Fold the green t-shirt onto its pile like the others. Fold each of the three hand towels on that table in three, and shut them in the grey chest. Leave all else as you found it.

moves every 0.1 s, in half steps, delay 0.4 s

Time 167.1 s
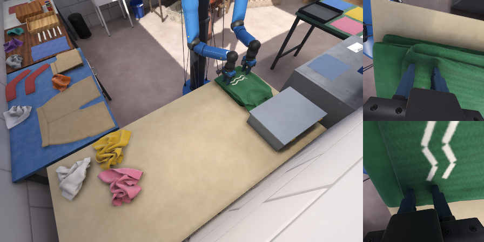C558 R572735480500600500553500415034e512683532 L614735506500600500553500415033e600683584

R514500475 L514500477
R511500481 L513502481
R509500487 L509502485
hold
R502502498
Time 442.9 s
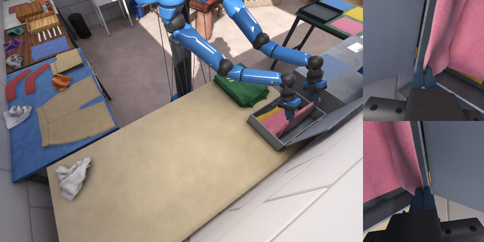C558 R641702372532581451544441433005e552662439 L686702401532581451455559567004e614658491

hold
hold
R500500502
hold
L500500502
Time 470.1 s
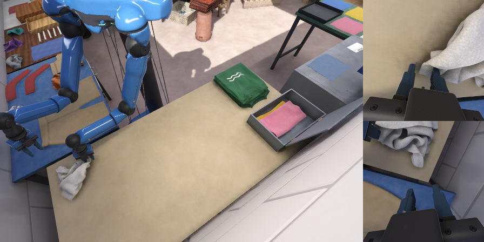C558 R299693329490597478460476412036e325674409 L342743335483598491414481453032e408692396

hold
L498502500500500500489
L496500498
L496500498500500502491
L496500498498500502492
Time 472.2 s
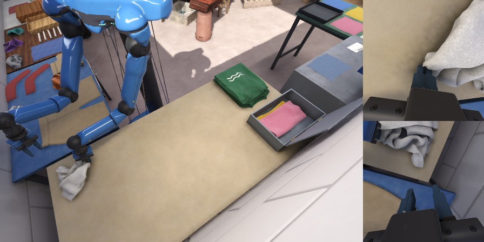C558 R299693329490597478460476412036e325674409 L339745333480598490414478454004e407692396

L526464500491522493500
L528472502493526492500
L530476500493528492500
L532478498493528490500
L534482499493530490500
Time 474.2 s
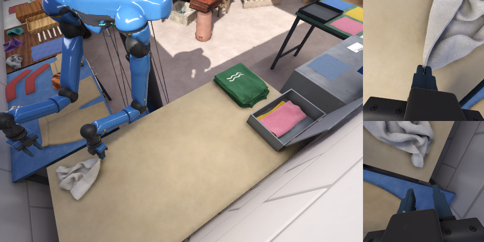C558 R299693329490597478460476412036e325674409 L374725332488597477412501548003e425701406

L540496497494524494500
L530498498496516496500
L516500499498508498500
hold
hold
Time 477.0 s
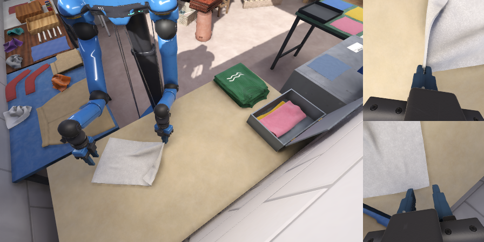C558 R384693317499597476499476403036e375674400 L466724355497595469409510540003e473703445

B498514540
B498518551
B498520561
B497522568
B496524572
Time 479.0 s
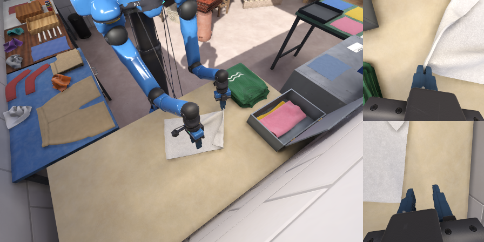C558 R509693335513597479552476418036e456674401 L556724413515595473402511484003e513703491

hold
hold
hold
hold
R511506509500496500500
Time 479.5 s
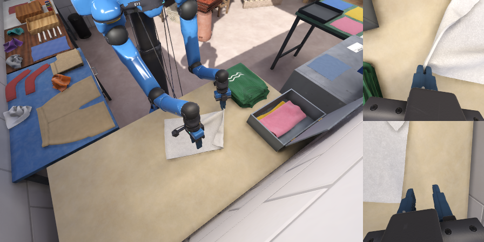C558 R509693335513597479552476418036e456674401 L557724413515595473402511484003e513703491

R523516518500492500500
R534528527502488502500
R543536535502484502500
R547542537502482502500
R545542537502482500500
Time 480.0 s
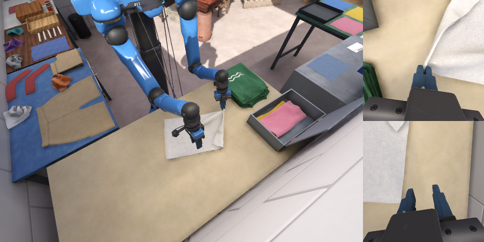C558 R511694337513597480554476419036e456674402 L557724413515595473402511484003e513703491

R541542537502482500500
R539544535502482500500
R539546535502482500500
R537548535500482500497
R537548535500480500500
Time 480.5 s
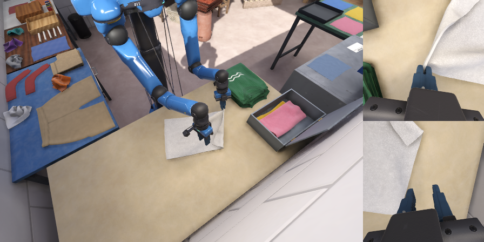C558 R522705346515598484566478428036e460676407 L557724413515595473402511484003e513703491

R533550534500480500500
R530552532500480500500
R528554532500480500500
R522542526500482500500
R513530519500488498500
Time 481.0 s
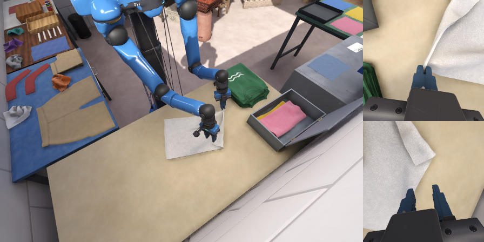C558 R532716355516598487577479440033e462677411 L557724413515595473402511484003e513703491

R509516509500494498500
hold
R500498500
hold
hold
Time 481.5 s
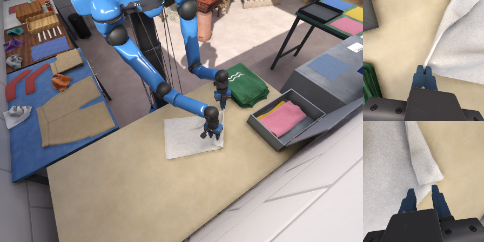C558 R539729362518598490586479453033e463678415 L557724413515595473402511484003e513703491

hold
R500520498502498504497
R500542496505496508495
R502548494505496510500
R502546494503496510500
R500530498
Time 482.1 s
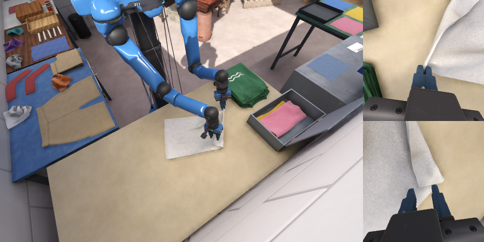C558 R539732362517598491587480454033e464677414 L557724413515595473402511484003e513703491

R500514502
R500510500
R498512500
R498516500
R500518500
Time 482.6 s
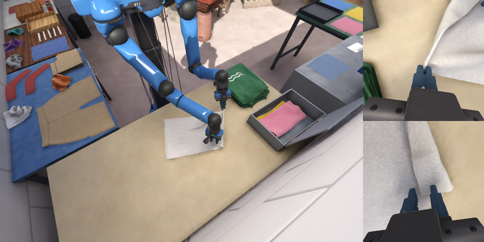C558 R539741361511599494589487456028e468671411 L557724413515595473402511484003e513703491

R500512500
R500508500500500500495
hold
R502500500500500498490
hold
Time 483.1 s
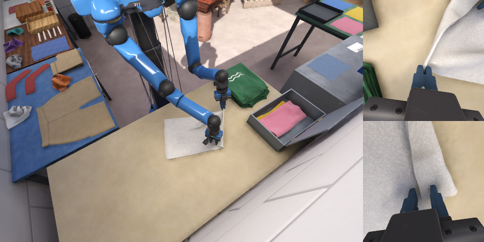C558 R539746361512599494589487456028e469670411 L557724413515595473402511484003e513703491

R504502498500500498490
R506500498498500496494
R506500498498500496491
R504500498
R504500498500500498500
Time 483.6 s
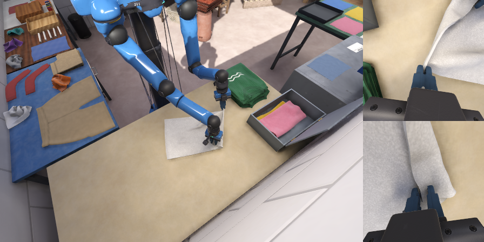C558 R540746361513599494589486456018e469670410 L557724413515595473402511484003e513703491

R504502498498500496497
R506500498
R502504500500500498500
R500504502500500498500
R498506502
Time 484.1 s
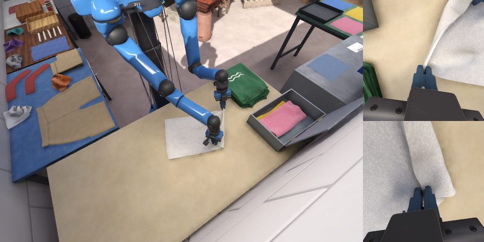C558 R541745360516598492588482456005e469670411 L557724413515595473402511484003e513703491

hold
hold
hold
hold
R498498502
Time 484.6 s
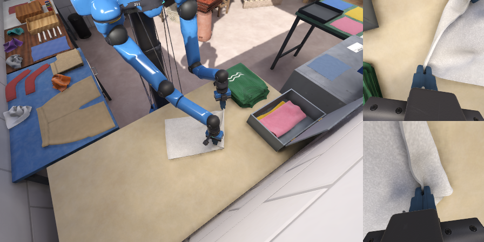C558 R541745360517598491588481456004e468671411 L556724413515595473402511484003e513703491

R496488504
R496478502500502500500
R494468502500504500500
R492464503500506500500
R492464501
R490464499500504498500
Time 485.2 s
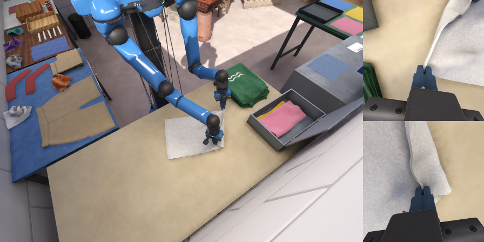C558 R541743360517598491588481456004e467673412 L557724413515595473402511484003e513703491

R490466499500506498500
R492474499
R494482498500502500500
R496490498
R498496500500502500500
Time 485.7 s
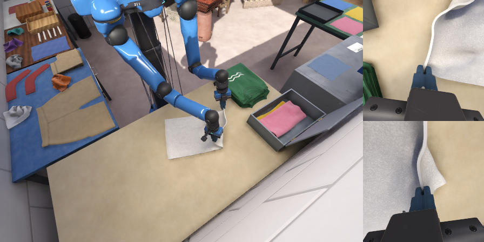C558 R539733360518598490585480452004e464677414 L557724413515595473402511484003e513703491

hold
hold
hold
hold
hold
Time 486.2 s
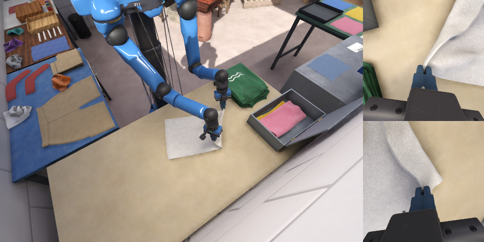C558 R538730360518598490584480450004e463678414 L557724413515595473402511484003e513703491

R500496498498500498500 L500498500502504496500
R498492496496500494500 L500498498503510490500
R494486494495498490500 L498494496507518485500
R491480493495498488500 L498490494509522481500
R491474491493498488500 L501484490508524479500
R489472489493498488500 L501482490510524479500
R489468489493498488500 L503478488510524479500
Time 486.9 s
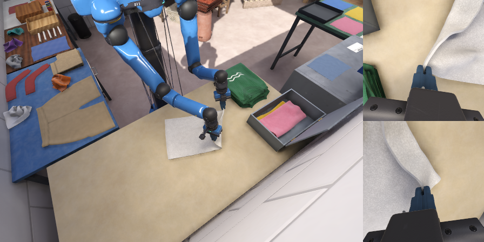C558 R538729359521597488584476451004e462679414 L557724413518595474402516490003e512703491

R489466489493498488500 L503474486508524479500
R487462487493500488500 L503472484509524481500
R485462487493500488500 L505470484508524479500
R487460487493498486500 L505468482508524479500
R485458485493498488500 L504466480508522479500
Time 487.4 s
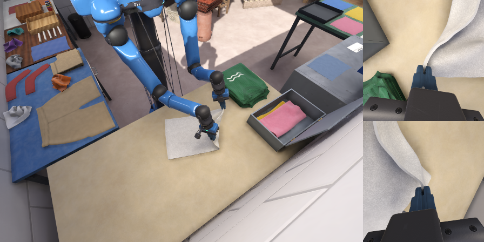C558 R535720356533593482581463455004e455685416 L557718409532592477408536517003e511702487

R485456483495504490500 L504464478507522483500
R483452481495508490500 L506460473503520486500
R480448477493512492500 L507452465499518490500
R480442473496516494500 L509444459495518492500
R480438469496518494500 L513436455496518494500
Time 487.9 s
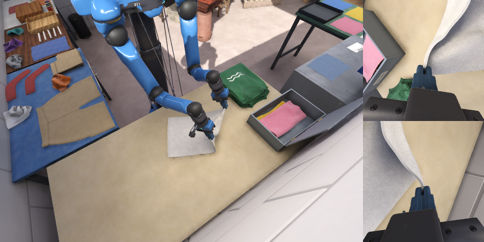C558 R530709352542587476576451457004e451688416 L558709404543587476422549539003e511701482

R479434467496518494500 L516432453496518494500
R480434469496518494500 L516432453496518494500
R484432473496516494500 L516430453494518494500
R486432479496516494500 L515430457494516494500
R489434481494516494500 L515434463493514492500
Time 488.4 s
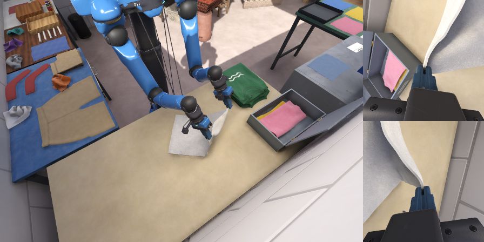C558 R525693345544583466566444449004e451686413 L561693392544583466434556550003e515695471

R491436483494514494500 L515434463493514492500
R491434485494514494500 L515434463494514494500
R493434485494514494500 L515434465494514494500
R493434485494514494500 L516432467494514494500
R493432488494514494500 L516432467494514494500
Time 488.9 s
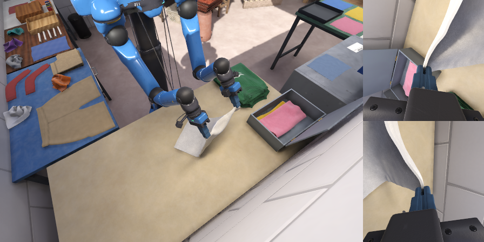C558 R521675338542579455555438443004e454681408 L566675381543578455445562556003e521687459

R495434490494514494500 L514434469492514495500
R497446492494512496500 L510446475494512496500
R500462496496508498500 L509460483496508496500
R500478500498504498500 L505478492498504498500
hold
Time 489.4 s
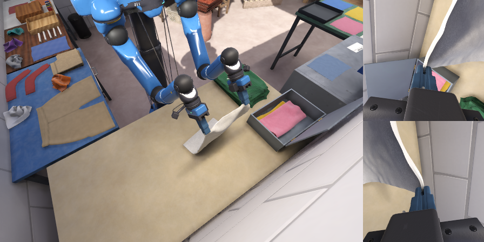C558 R519657335540573445543432441004e459674404 L570657371540574445456568559003e527676449

hold
hold
R500496500 L500496502
R500486500e500486500 L500484502e500486500
R500470500e500470500 L500468500e500470502
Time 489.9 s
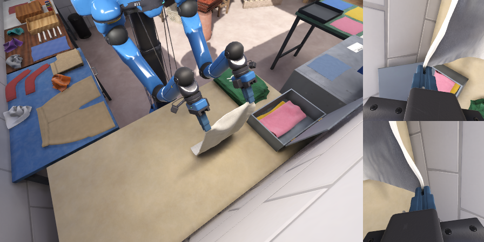C558 R519651334538572442540431440004e461672403 L571651369539572443460569560003e529673447

R500456500e500458498 L498456500e500458500
R498446502e504452496 L498448502e502454496
R498448502e504454496 L498450502e502454496
R498458502e500460500 L500458500e500460500
R500462500e500460500 L500460500e500460502
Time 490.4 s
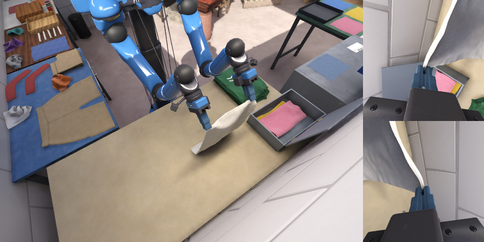C558 R519647334538572442540431440004e461668403 L571647368539572442460569560003e529669446

R500462500e500460500 L500460500e500460502
R500462500e500462500 L500462502e500462502
R498470502e496468502 L498470502e498468506
R498484502e496480504 L498484502e496480506
hold
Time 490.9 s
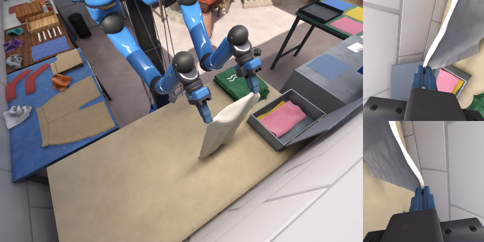C558 R519633334538572442540431440004e462654403 L571633369539572442460569560003e530655446

hold
hold
hold
hold
hold
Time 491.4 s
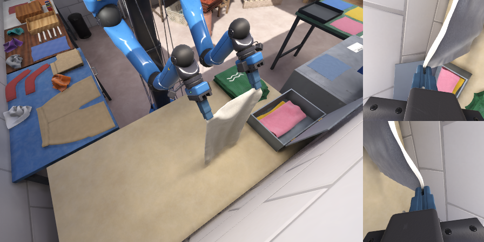C558 R519629334538572442540431440004e461649403 L571629369539572443459569560003e529651447

hold
R500498500 L500498500
hold
hold
hold
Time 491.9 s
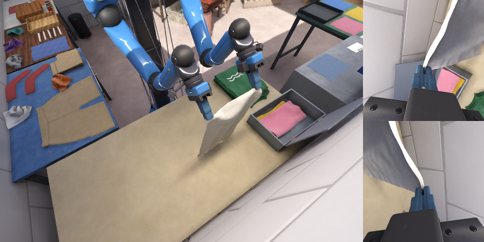C558 R519629334538572442540431440004e461649403 L571629369539572443459569560003e529651447

hold
hold
hold
hold
hold
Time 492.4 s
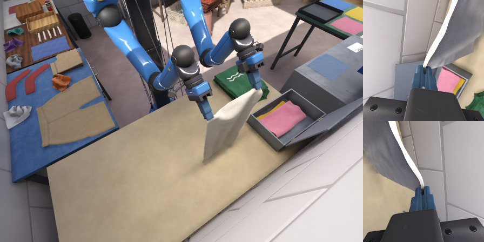C558 R519629334538572442540431440004e461649403 L571629369539572443459569560003e529651447

hold
hold
hold
hold
hold
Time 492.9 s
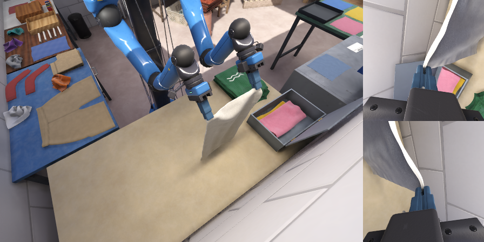C558 R519629334538572442540431440004e461649403 L571629369539572443459569560003e529651447

hold
hold
hold
hold
hold
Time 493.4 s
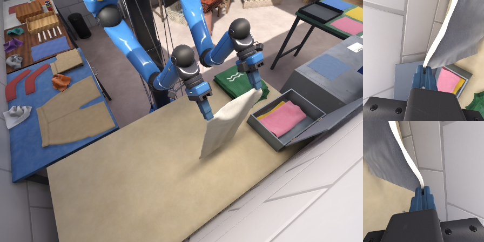C558 R519629334538572442540431440004e461649403 L571629369539572443459569560003e529651447

hold
hold
hold
hold
hold
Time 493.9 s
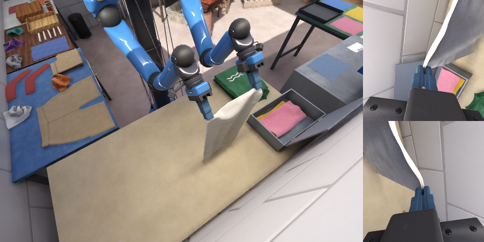C558 R519629334538572442540431440004e461649403 L571629369539572443459569560003e529651447

hold
hold
hold
hold
hold
